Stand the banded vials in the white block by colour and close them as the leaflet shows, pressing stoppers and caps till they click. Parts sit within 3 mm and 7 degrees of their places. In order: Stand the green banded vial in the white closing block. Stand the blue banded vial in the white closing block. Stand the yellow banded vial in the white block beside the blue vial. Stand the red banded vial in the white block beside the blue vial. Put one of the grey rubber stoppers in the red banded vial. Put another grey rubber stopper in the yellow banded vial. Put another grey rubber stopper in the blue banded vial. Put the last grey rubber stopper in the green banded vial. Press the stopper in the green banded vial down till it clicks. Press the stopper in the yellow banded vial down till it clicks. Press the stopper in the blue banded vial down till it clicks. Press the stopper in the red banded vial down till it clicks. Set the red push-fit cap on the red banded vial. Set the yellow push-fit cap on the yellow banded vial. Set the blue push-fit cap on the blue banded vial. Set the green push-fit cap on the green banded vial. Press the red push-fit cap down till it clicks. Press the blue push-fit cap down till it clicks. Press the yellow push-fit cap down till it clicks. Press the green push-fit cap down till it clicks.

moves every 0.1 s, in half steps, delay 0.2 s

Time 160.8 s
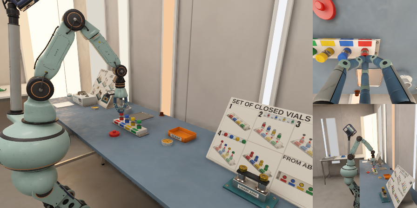C516 R448603554501600501477500597000t500494647i507504647m495504647e396476527

hold
R498510499
R499492497
R504478491
R516470481
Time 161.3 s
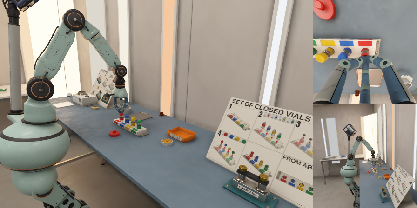C516 R448603554500600500477500597000t500494647i507504646m495504647e396476527

R533480465
R543494454
R539508457
R529514470
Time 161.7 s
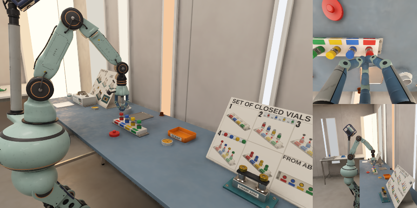C516 R452598549500600500476500597000t500494647i507504647m495504647e396475524

R514518485498500499500
R504516496t500505498i495497497m507495496
R500518500t500504498i496498498m505496497
R500522500t500504498
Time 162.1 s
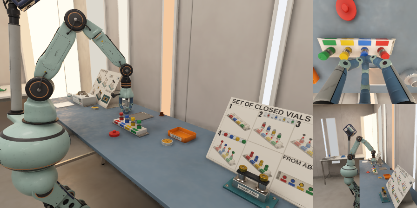C516 R458601543500600500477500597000t500494647i507504647m495504647e401477523

R500524500
R498530499t500507496i492495495m509494494
Rt500511494i487492492m514491491
hold
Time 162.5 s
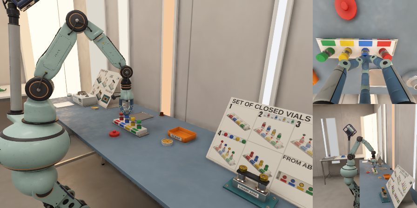C516 R458603543501600500476500597000t500494647i508504647m495504647e402478524

R497528501m514490492
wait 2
R497508501
R500490500
R506476492
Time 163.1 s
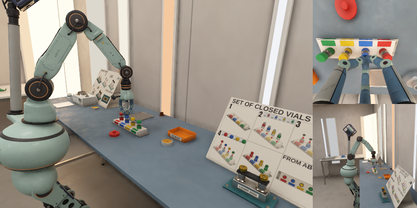C516 R458603543501600500476500597000t500494646i507504646m496504646e401478524

R516470481
R530482466
R543494454
R540508460
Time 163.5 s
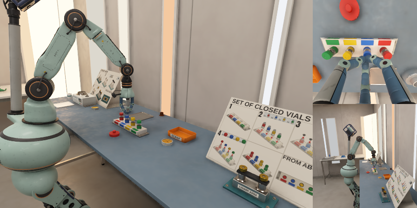C516 R460598540500600500476500597000t500494647i507503646m496504647e401477521

R528516471
R514516485
R504518496t500505498i495498497m506495496
R500520500t500504498i496498498m505496497
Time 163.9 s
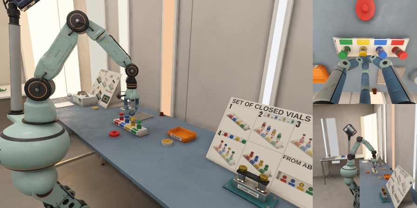C516 R468600533500600500477500597000t500494647i507503646m496504647e406479520

R498522499t500504498
R498522499
R498530499t500507496i491495495m509494495
Rt500511494i487493492m513491491
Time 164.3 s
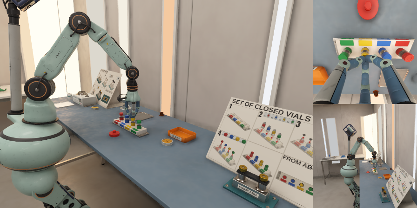C516 R468603532501600500477500597000t500493647i508504647m496504647e407480520

hold
Rt500511495
Rm513490492
R497524501
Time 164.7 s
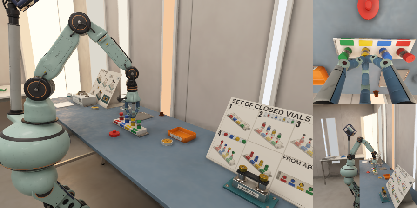C516 R468603532501600500477500597000t500494646i507504646m496505646e407480520

R497508501
R500490500
R506476492i487493493
R515470483
R530480466
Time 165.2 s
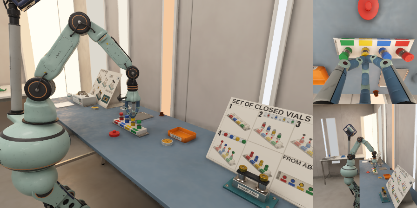C516 R469601532500600500477500597000t500494647i507504646m496504647e406480519

R543496454t500511494
R538508459
R527516469
R512518484
